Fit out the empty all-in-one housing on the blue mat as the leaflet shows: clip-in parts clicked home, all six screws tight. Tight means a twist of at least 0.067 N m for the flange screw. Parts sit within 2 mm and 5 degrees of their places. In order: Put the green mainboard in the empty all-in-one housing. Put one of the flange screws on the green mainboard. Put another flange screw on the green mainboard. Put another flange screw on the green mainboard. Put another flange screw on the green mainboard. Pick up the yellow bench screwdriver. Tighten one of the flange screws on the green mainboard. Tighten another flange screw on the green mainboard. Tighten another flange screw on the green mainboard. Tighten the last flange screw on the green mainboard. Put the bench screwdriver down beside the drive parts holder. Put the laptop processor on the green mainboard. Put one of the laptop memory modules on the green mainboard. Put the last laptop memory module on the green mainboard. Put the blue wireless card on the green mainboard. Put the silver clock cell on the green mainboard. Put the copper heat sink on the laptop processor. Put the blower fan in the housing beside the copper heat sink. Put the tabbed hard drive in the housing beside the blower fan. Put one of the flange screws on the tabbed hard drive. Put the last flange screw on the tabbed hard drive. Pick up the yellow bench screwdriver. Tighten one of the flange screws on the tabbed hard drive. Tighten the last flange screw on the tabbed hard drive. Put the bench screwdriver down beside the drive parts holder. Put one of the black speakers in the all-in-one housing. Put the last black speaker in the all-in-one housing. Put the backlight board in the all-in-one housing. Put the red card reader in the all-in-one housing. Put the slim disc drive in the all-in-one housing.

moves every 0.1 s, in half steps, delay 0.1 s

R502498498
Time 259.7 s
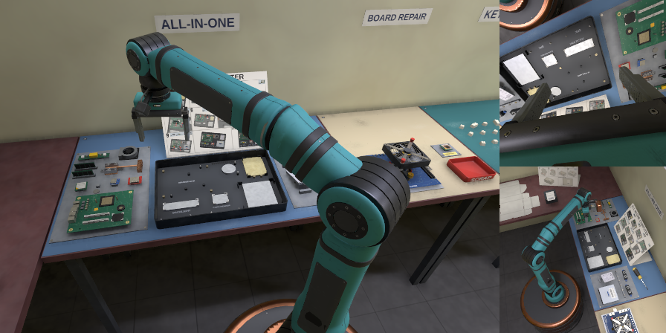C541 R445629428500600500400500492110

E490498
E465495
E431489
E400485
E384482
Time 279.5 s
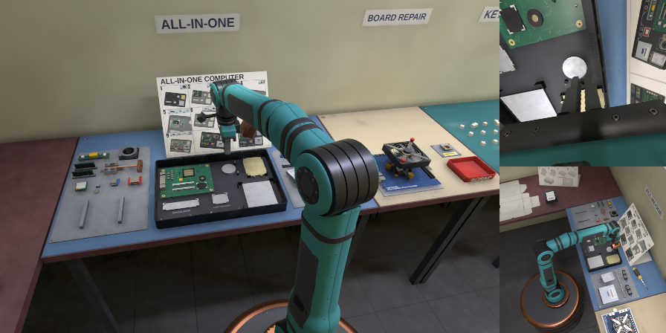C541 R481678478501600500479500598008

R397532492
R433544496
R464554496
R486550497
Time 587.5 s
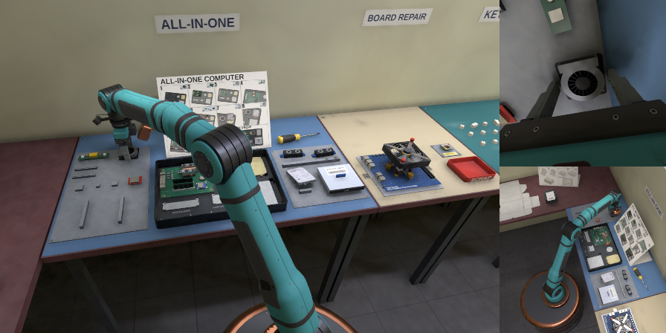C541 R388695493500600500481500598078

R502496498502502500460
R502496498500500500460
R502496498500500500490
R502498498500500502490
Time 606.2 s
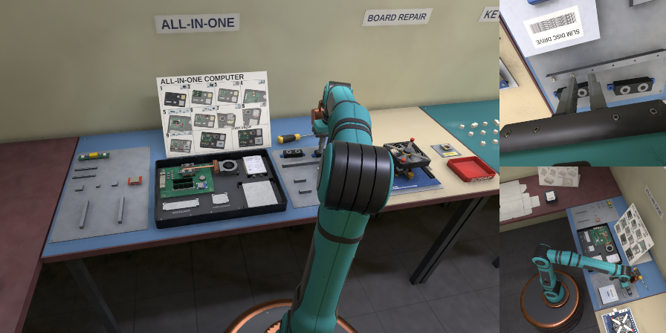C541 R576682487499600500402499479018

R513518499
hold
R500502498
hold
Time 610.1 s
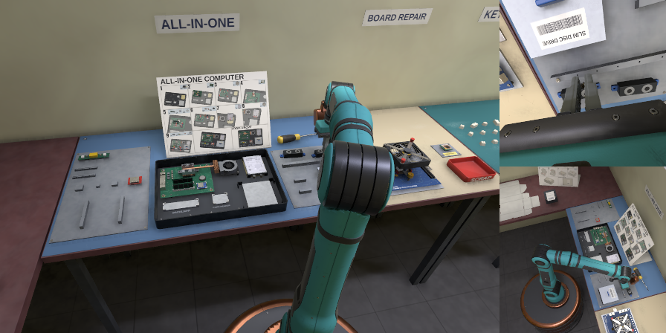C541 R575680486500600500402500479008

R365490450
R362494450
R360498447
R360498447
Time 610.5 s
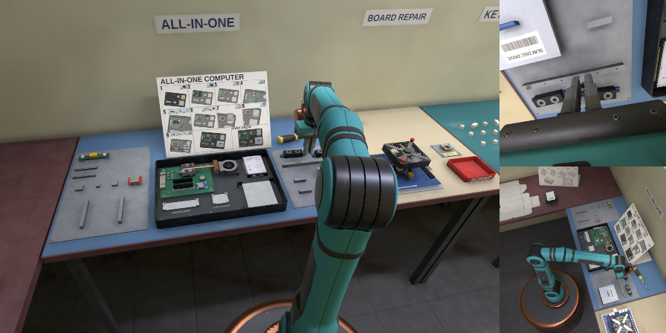C541 R555678479501600500402500479008

R360500447
R362498448
R364502448
R369506451
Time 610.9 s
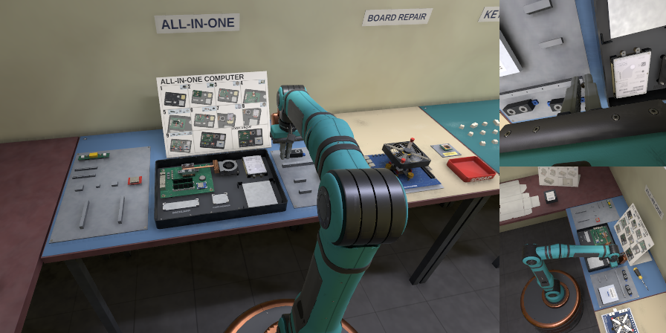C541 R533678471501600500402501479008

R383516456
R403530465
R436546476
R464554486
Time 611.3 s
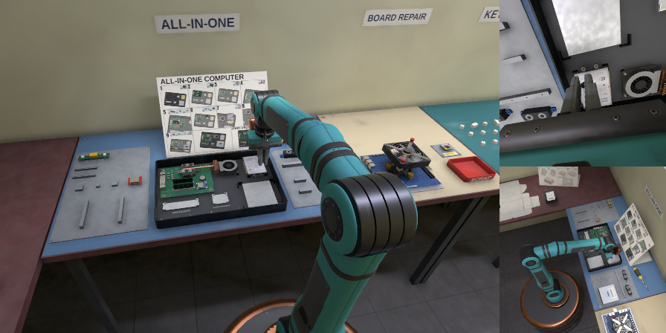C541 R514680464501600500402501479008

R485550493
R495540497
R498522498
hold
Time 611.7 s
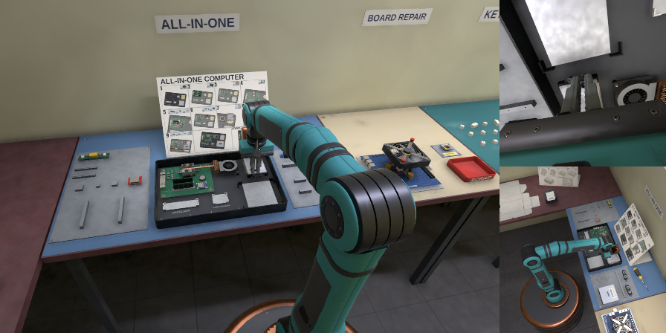C541 R510688462500600499402500479008

hold
hold
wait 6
R500502498503500495500
R500504500504500491500
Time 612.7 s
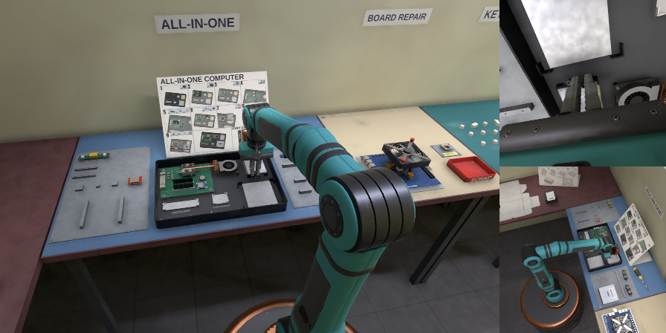C541 R509690462500600500402500479008

R500508498502500490500
R500508500502500492500
R500508498
R500506498
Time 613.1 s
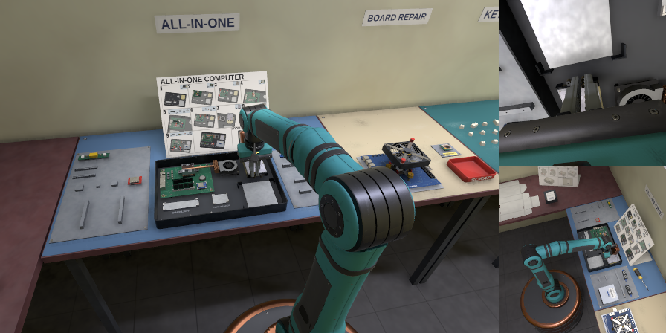C541 R509691462504600501402504479008

R500506498
R500506498
R500506498
R502506498
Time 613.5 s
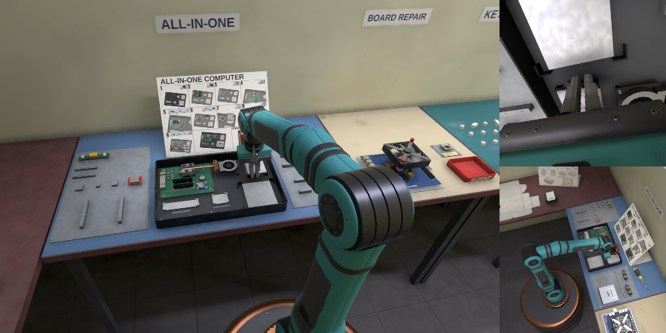C541 R509692462505600501402505479008

hold
hold
R502498498
R502492498
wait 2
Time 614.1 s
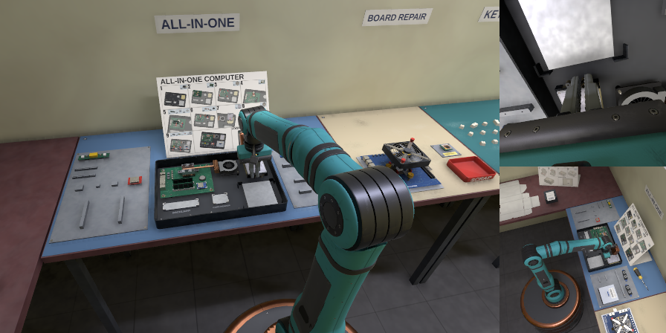C541 R510692462505600501402505479008

R500496498
R500500498
R500504498
R500506498
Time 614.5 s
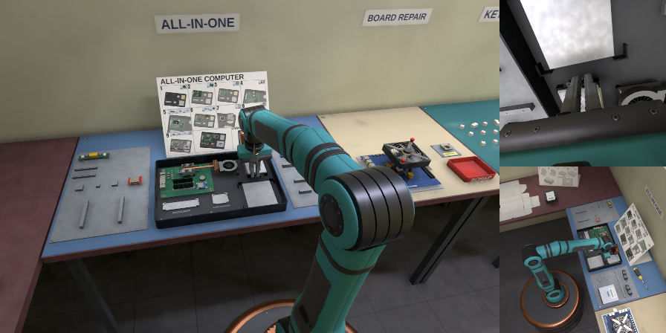C541 R510692462505600501402505479008

R500506498
R500506498
hold
hold
R500496498
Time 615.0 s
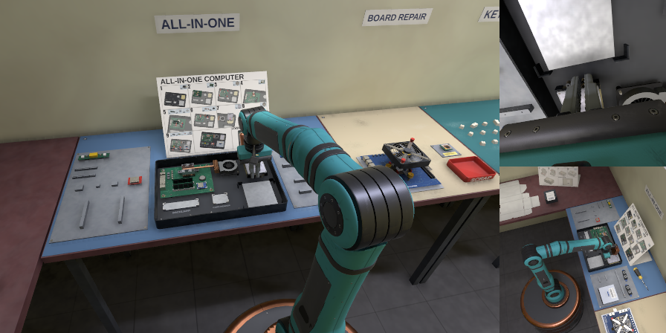C541 R510693462505600501402505479008

R501488496
hold
hold
R500496498
R500502500
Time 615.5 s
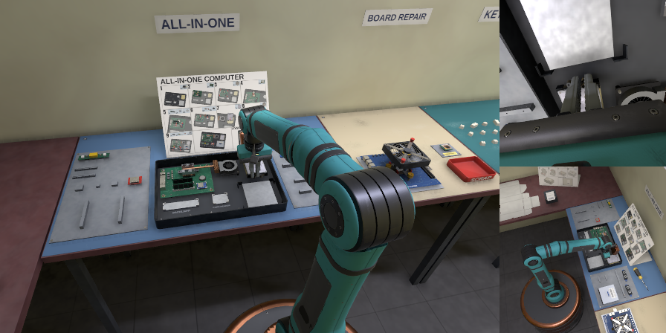C541 R510692462505600501402505479008

R500504500
R500506498
R500506498
R500506498
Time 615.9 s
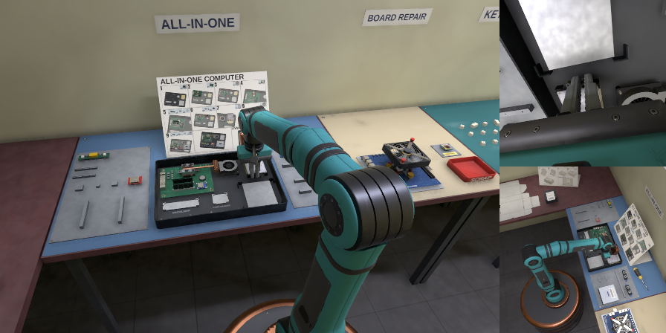C541 R510692462505600501402505479008

hold
hold
hold
R500498498500500500506
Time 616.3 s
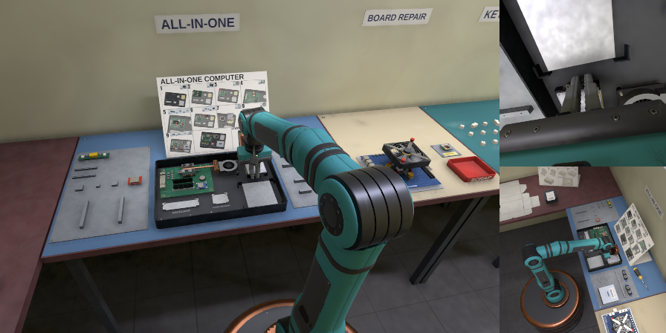C541 R510693462505600501402505479008

hold
hold
hold
R502494498
R502480498
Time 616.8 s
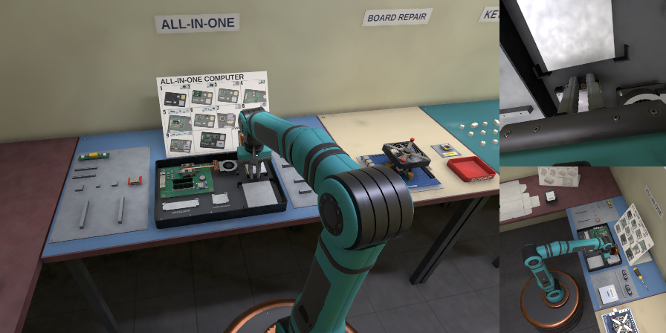C541 R510693462505600501402505479014

R502464498
R506444499
R516430503500500502504
R546434514
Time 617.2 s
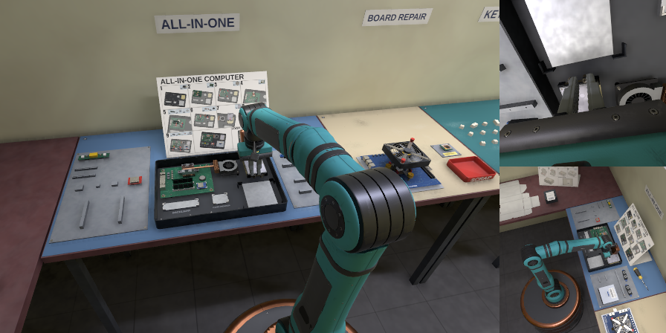C541 R510688462505600501402505479014

R578448525
R611468536
R628482542500500502500
R637492546
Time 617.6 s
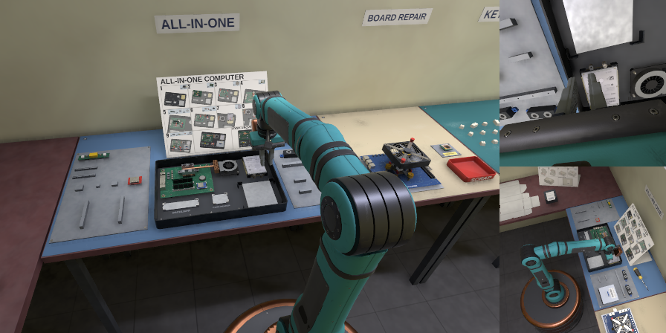C541 R522680466504600501402504479018

R641496547500500502500
R643498547
R644498545500500502500
R643498547
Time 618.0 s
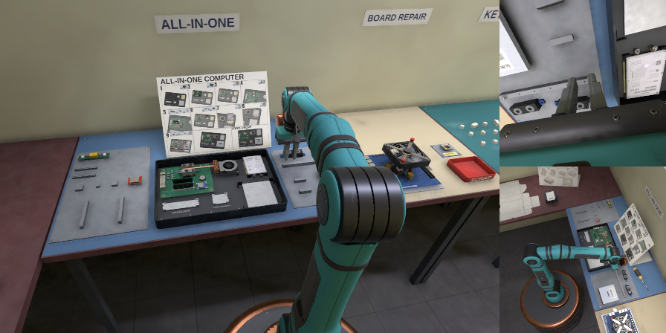C541 R544680474502600500402502479018

R644500545502500502500
R643498547
R642500545
R634502543500500500500
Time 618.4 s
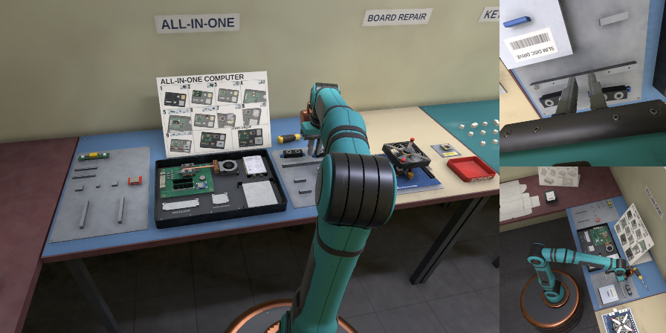C541 R566680482501600500402501479018

R621508538
R600516532500500500500
R579526525500500500500
R550528517
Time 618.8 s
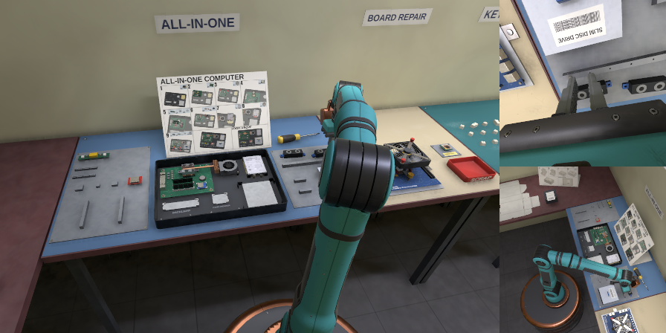C541 R585681488500600500402500479018

R529526508
R512518503
hold
hold
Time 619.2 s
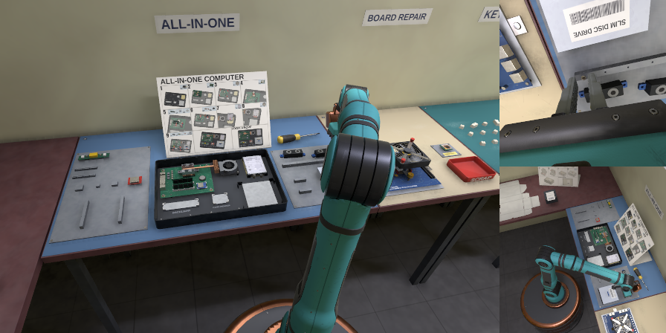C541 R590686490500600500402500479018

hold
hold
R498504500
R498510500
R498518498
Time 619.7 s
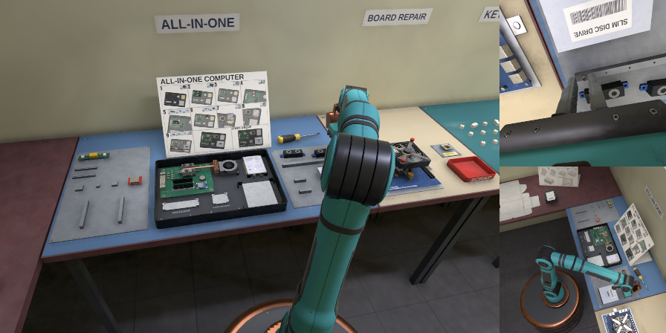C541 R590686490500600500402500479018

R498520498
R498520498
R498518498
R498514498
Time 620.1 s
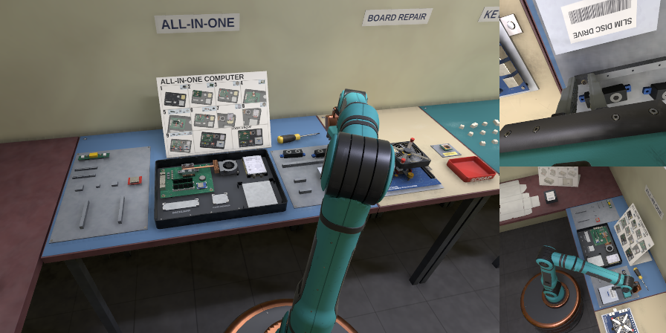C541 R590690490500600500402500479018

R498510498
hold
hold
hold
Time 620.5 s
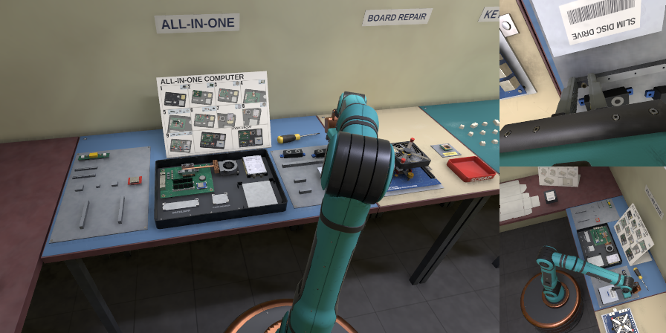C541 R590692490500600500402500479018

R500498498500500500496
hold
R498498498500500500496
R498496498500500500496
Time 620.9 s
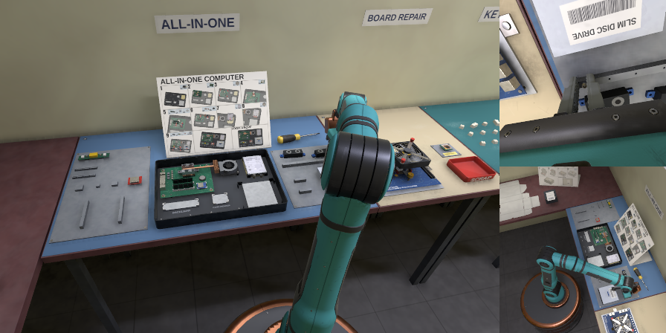C541 R590692490500600500402500479012

R498496500500500500497
R498496500500500500497
hold
R498498498
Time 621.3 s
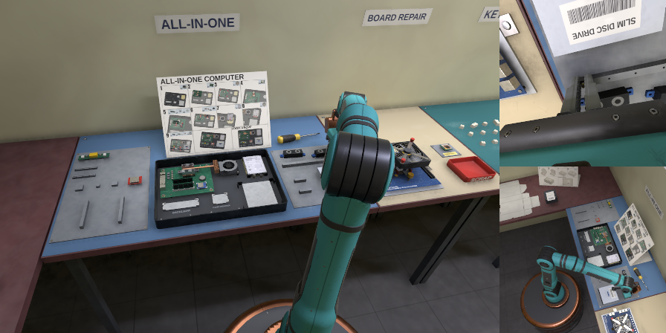C541 R590692490500600500402500479008

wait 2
R498480498
R498462498
R493440496
R483430492500500500497
R453434482
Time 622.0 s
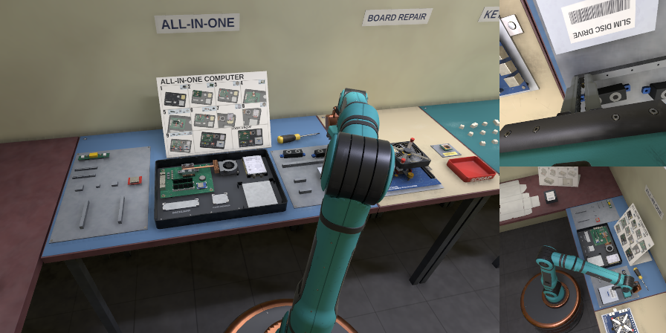C541 R590687490500600500402500479008

R420448471
R390466460
R371480452
R361490450
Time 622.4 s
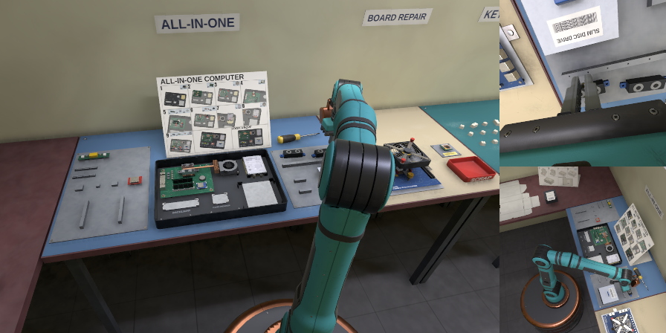C541 R580679486500600500402500479008

R358496447
R356498449
R356498447
R356498449
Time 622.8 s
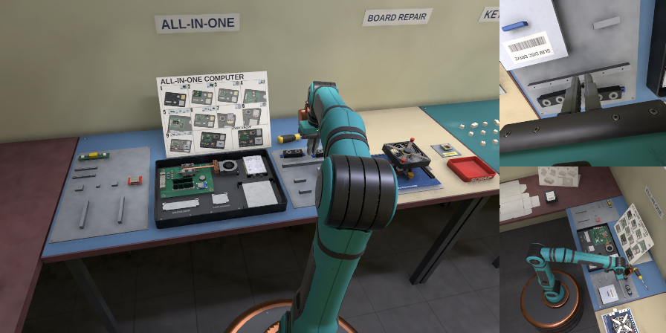C541 R558678478500600500402500479008

R356498447
R359500449
R363506450
R379516456
